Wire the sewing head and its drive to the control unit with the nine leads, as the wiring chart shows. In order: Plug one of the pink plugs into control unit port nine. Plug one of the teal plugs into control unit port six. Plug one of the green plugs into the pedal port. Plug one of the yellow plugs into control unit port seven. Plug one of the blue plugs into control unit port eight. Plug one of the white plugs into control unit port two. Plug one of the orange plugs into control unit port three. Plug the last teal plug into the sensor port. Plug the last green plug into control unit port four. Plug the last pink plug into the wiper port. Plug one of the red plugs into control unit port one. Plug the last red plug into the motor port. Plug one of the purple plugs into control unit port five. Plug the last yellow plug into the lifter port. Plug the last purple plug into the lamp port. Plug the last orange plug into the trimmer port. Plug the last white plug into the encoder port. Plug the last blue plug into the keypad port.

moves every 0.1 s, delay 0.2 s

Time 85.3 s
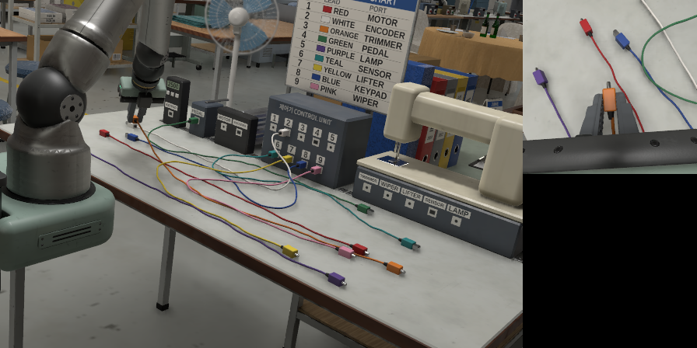C519 R435614679483587547594500535015e448500587

R547489516501514499500e496503507
R549491508500514499500
R551492500500515500500
R550494493500515500500
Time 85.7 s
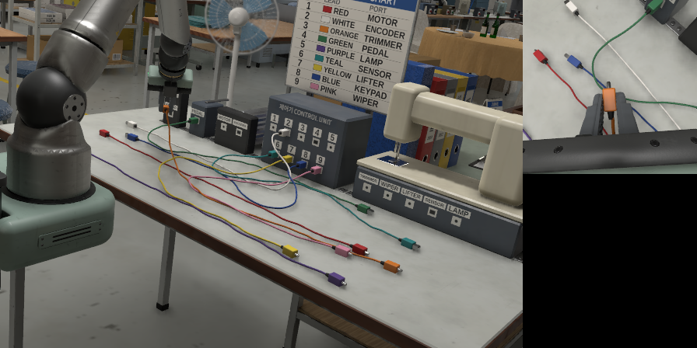C519 R457608688495587550599500511015e447501589

R549496488500515500500
R548497483500515500500
R547498479500515499500
R546499478500514499500
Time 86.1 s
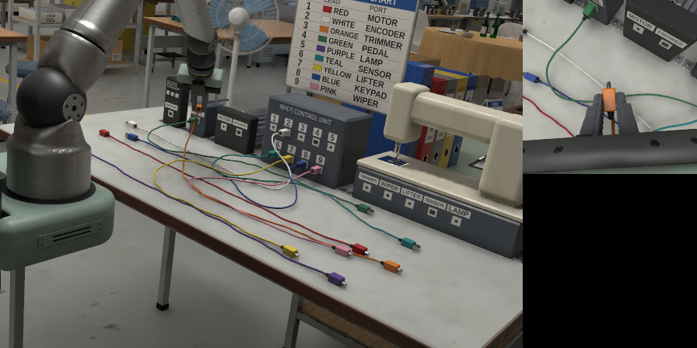C519 R477606685505587550599500490015e450501588

R545499477500514500500
R547499476500515500500
R546499477500515500500
R546501478500515500500
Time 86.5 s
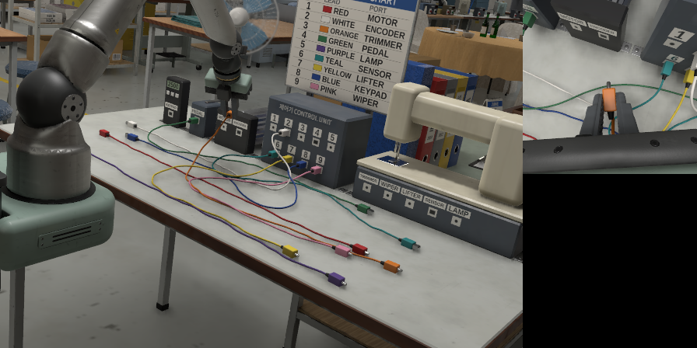C519 R501605675517587547594500465015e453501585

R546503478500515500500
R546506481500514499500
R545510486500514499500
R536516497500511500500
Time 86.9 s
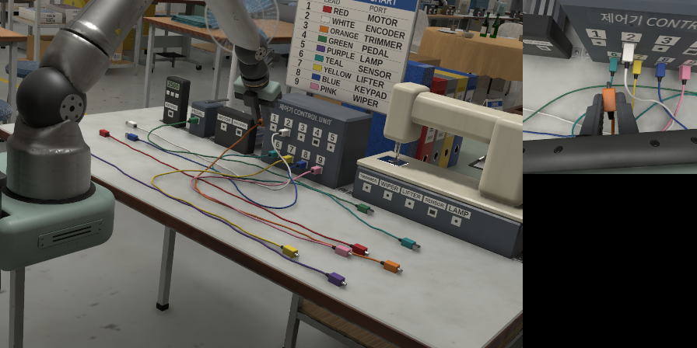C519 R522607667528586542584500445015e457504586

R525520506500507500500
R512514506
R503504502
hold
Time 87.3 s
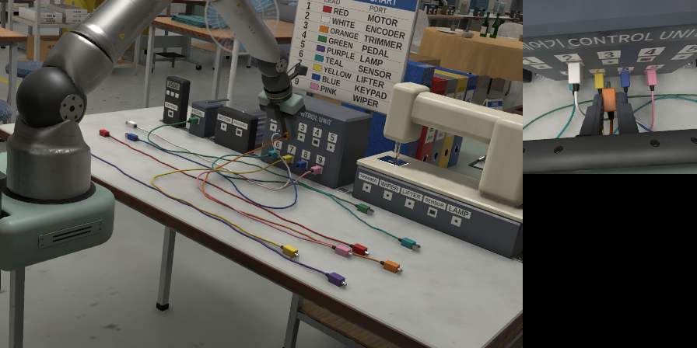C519 R534614668532587538576500436015e462512593

R500500500
hold
hold
hold
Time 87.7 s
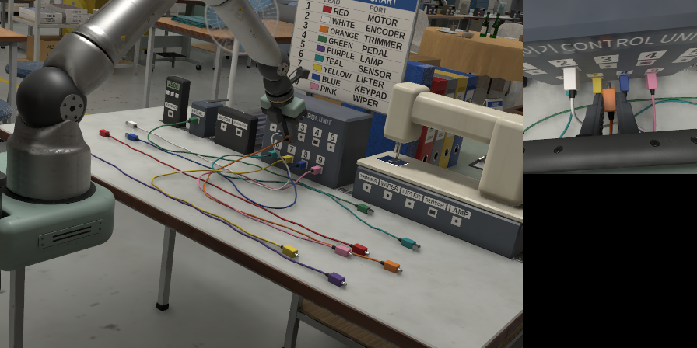C519 R534614668532586539577500436015e462512593

hold
R501500499
hold
R500500500
hold
R502500503
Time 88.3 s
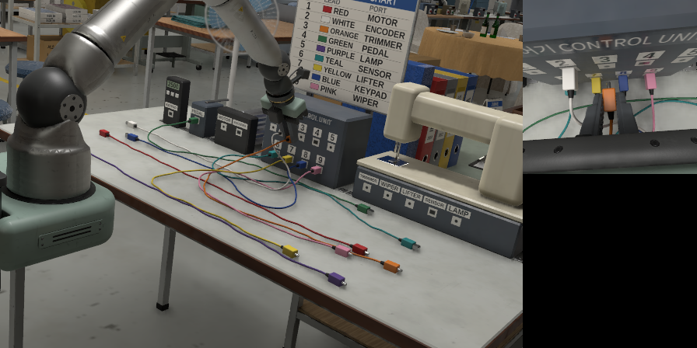C519 R534614668532586539577500436015e462512592

R507500507
R509500510499500500500
R508500509
R506500507
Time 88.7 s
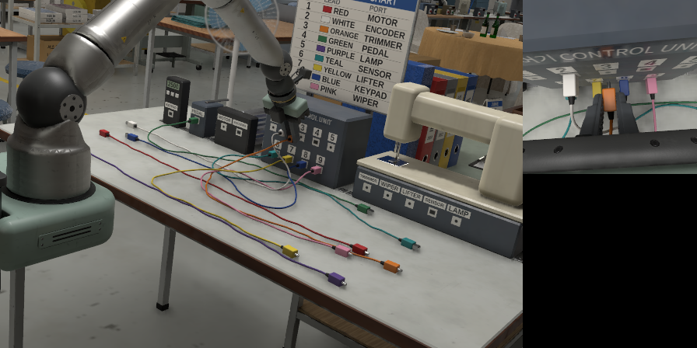C519 R537614671532587538577500436015e463515595

R506500506
R506500507
R507500508
R507501509
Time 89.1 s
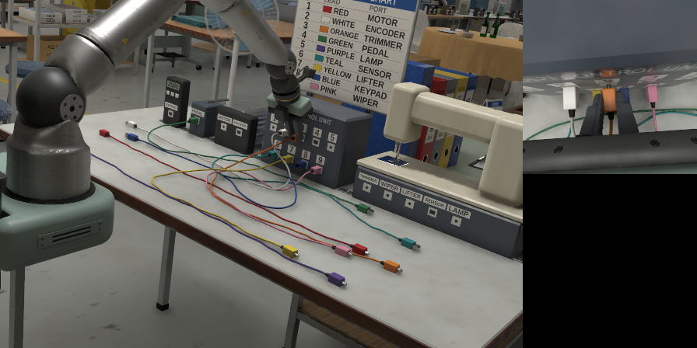C519 R538613673532587537576500435015e463517596

R506500507
R505500506
hold
hold
R502500503501500499500
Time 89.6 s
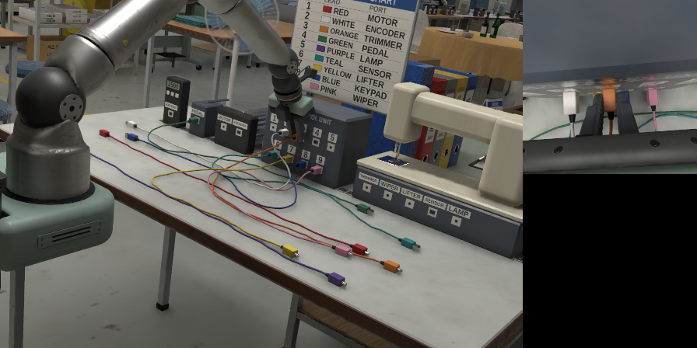C519 R539614673531588537576500435015e464518597

R499500500500500500500
R498500499
hold
hold
R500500500500500500500
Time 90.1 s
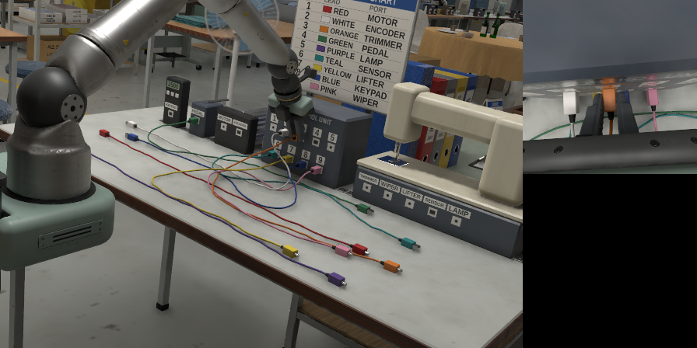C519 R539614673532587537576500435015e464518597

hold
hold
hold
R500500500500500500515
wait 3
R498495497
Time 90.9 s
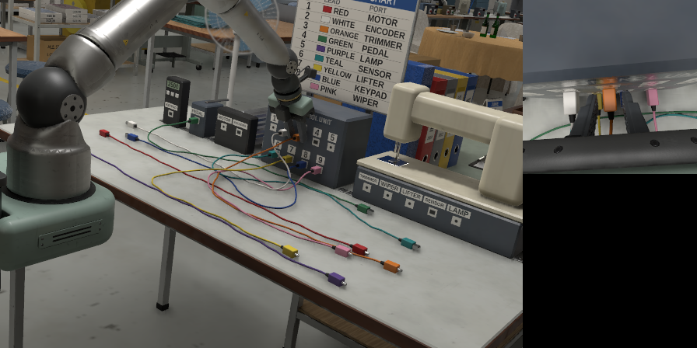C519 R539614673532587537576500435030e464518597

R494483489500502500500
R495476480500505500484
R504481471500511500500
R515492465500516500500
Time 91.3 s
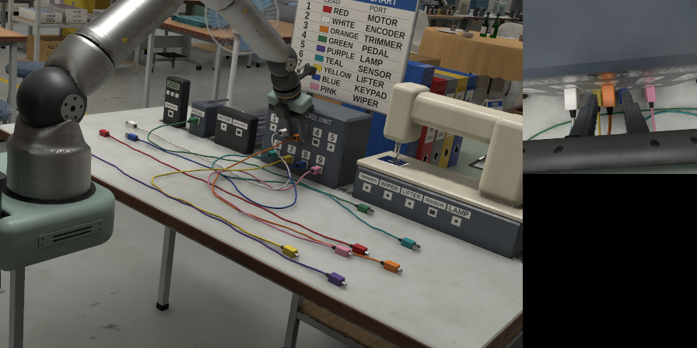C519 R537607668533587536574500432018e460512594

R521499463500517500500
R523504463499518501500
R523506464500518500500
R523508465500517500500
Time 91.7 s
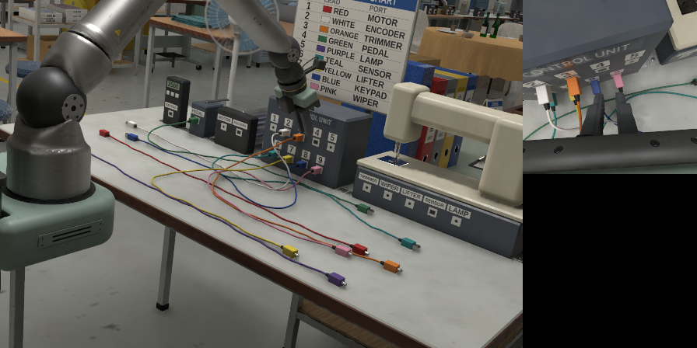C519 R547606653541587526554500416014e458510593

R524508464500517500500
R524507464500518500500
R523507464500518499500
R524507464499517499500
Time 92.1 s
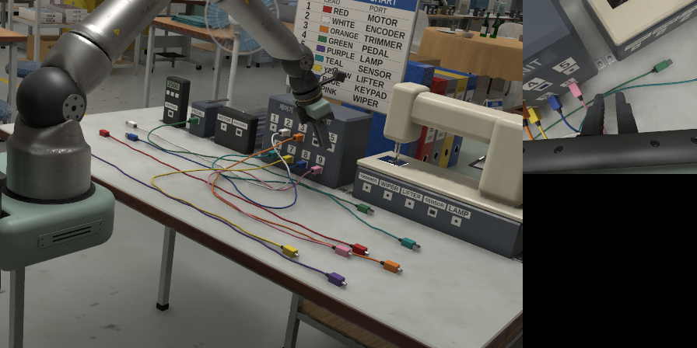C519 R556609639546587516533500406014e460513594

R524507464499517500500
R523507464500518500500
R522507464500518499500
R522507464500517499500
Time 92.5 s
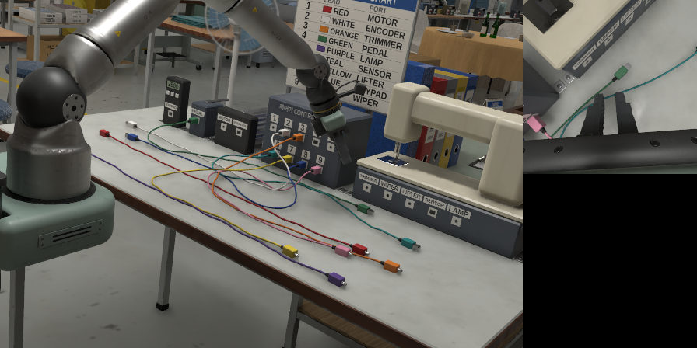C519 R568612624549587503506500400014e464519597

R523507464500517500500
R523507464500518500500
R522508465500518499500
R521507465500517499500
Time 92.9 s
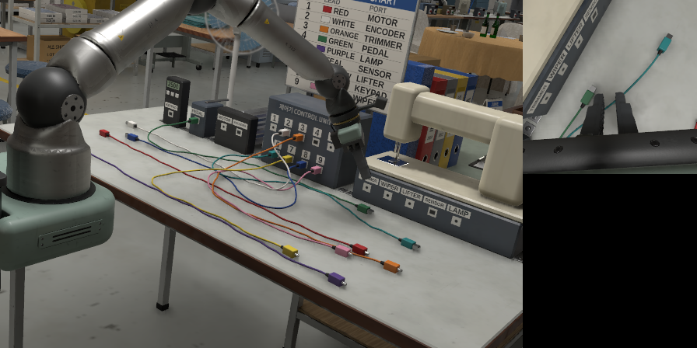C519 R579615608548587490479500402014e471527598

R522507464500517500500
R522508464500517500500
R521510465500517500500
R519512468499517500500
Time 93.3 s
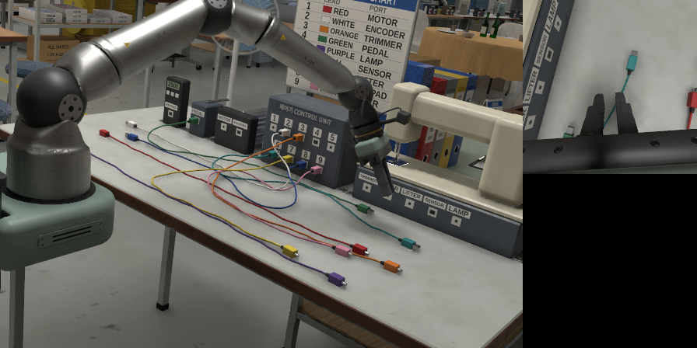C519 R589618593544587477453500412014e481537596

R515517475499515499500
R509518484500511499500
R504509493500506500500
R501502498
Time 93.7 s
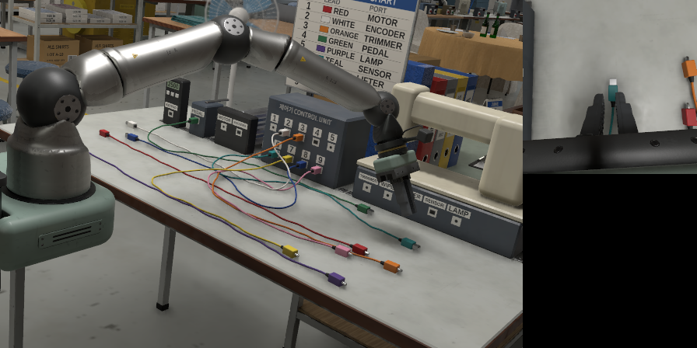C519 R597625580537587466434500425014e489549592

hold
hold
R500500501500500500514
hold
